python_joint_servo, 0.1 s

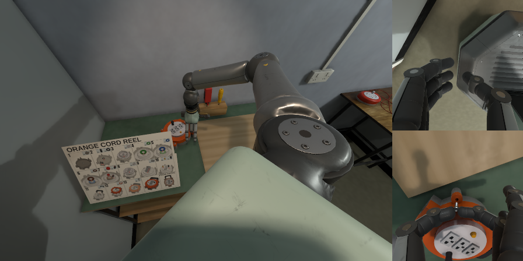R joints 81 61 -105 88 -68 -2 -13, 496 -423 873, -2 2 -100, -64 77 3, 3, tips 0 -13 130, 23 78 145, 0 8 131, -23 78 145. L joints 19 24 -128 49 0 -18 -145, 121 283 435, 1 -1 -100, 1 -100 1, 13, tips 0 17 145, 23 -15 147, 0 -15 147, -23 -15 147. Torso joints 818. Base. Head -46 52. Camera 106 -55 1538, 43 -44 -79, -72 -70 0
right.servo_j([1.411, 1.071, -1.824, 1.541, -1.184, -0.039, -0.223])
right.gripper.move(0.003)
right.move_thumb(0.000, -0.013, 0.130)
right.move_index(0.023, 0.078, 0.145)
right.move_middle(0.000, 0.008, 0.131)
right.move_ring(-0.023, 0.078, 0.145)
left.servo_j([0.335, 0.427, -2.232, 0.854, -0.008, -0.316, -2.538])
left.gripper.move(0.013)
left.move_thumb(0.000, 0.017, 0.145)
left.move_index(0.023, -0.015, 0.147)
left.move_middle(0.000, -0.015, 0.147)
left.move_ring(-0.023, -0.015, 0.147)
torso.move(0.818)
base.move(0.000, 0.000, 0.000)
head.move(-0.798, 0.902)

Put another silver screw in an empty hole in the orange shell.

right.servo_j([1.407, 1.071, -1.824, 1.542, -1.179, -0.041, -0.222])
right.gripper.move(0.000)
right.move_thumb(0.000, -0.008, 0.126)
right.move_middle(0.000, 0.001, 0.126)
left.gripper.move(0.014)
